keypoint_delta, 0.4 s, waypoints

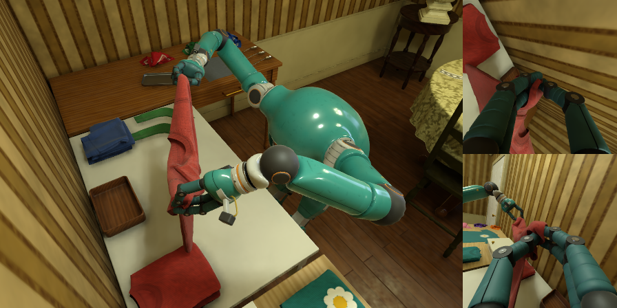R -151 488 801, -13 -18 -98, -93 -33 19, 0, tips 0 -7 146, 12 5 147, -12 5 147. L -115 527 380, -85 52 1, -52 -85 -11, 0, tips 0 3 145, 12 -4 147, -12 -5 148. Base. Camera 958, 0 71 71, 100 1 0

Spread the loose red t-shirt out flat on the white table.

R493496505488515499490511500t500531480i500477486m500475485 L505500514499498491498499491t500471480i500525485m500527484 B500500500
